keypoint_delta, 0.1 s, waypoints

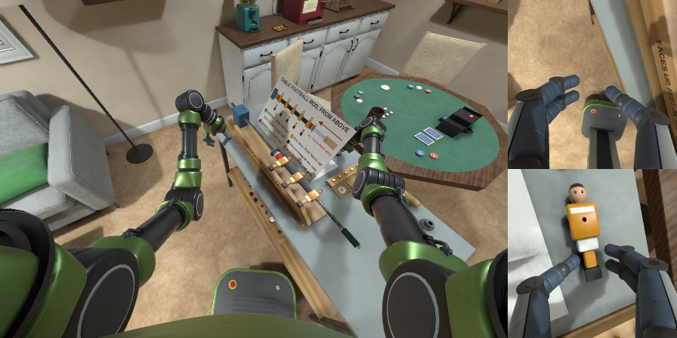R 443 737 632, 10 90 41, 90 -26 35, 32, tips 0 -25 145, 12 24 147, -12 25 147. L -162 610 570, -6 99 12, 100 5 1, 34, tips 0 26 145, 12 -25 146, -12 -25 146. Base. Camera 1543, 0 82 57, 100 0 0

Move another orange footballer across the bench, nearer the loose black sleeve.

R501499501504499501492504495t500503501i500495500m500496500 L500500499504500502495500502t500500500i500501500m500500500 B500500501
